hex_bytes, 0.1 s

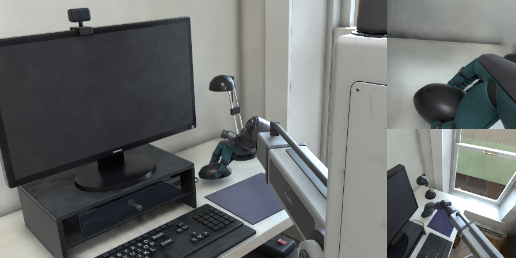R 40 569 1236, -47 88 -1, -18 -8 98, 57, tips 16 11 123, 21 82 123, 4 85 123, -13 82 119, -28 79 107. Camera 618, -2 33 94, 100 6 0

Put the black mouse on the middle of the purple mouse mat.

7C078679981D8067C68C77F380F801800800800800800800800800800800800800
